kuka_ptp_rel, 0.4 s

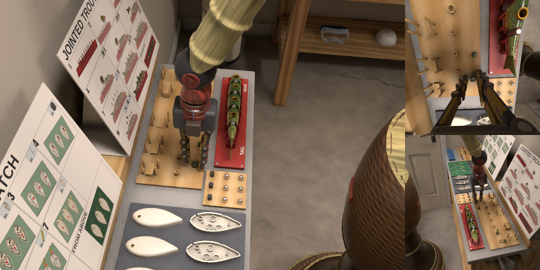R joints -3 33 24 99 0 25 -98, 575 26 41, 0 0 -100, -98 -19 0, 23. Torso joints 331. Base. Camera 397 633 852, 17 -63 -76, -96 -28 2

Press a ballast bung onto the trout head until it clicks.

PTP_REL {A1 -0.02, A2 0.44, A3 0.15, A4 -0.28, A5 -0.14, A6 -0.21, A7 0.14}
GRIP(8.1)
